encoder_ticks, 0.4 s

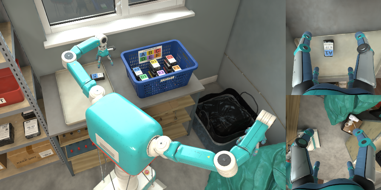R joints 116 102 -96 78 -73 107 -43, 393 -588 301, -1 1 -100, -73 -69 0, 122, tips 0 -67 123, 67 0 123, 0 68 123, -67 0 123. L joints 93 107 -87 91 -73 91 -74, 380 587 202, -1 0 -100, 23 -97 0, 126, tips 0 73 123, 73 0 123, 0 -72 123, -73 0 123. Torso joints 335. Base. Camera -495 -625 1447, 49 45 -75, 68 -74 0
3367,3203,952,2939,1220,3261,1554,122,0,-67,123,67,0,123,0,68,123,-67,0,123,3105,3269,1057,3088,1219,3086,1209,126,0,73,123,73,0,123,0,-72,123,-73,0,123,335,0,0,2048

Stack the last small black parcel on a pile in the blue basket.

3367,3203,952,2940,1220,3260,1554,122,0,-68,124,68,0,123,0,69,123,-68,0,123,2993,3346,983,3115,1227,2926,1085,126,0,73,123,73,0,123,0,-72,123,-73,0,124,335,0,0,2048
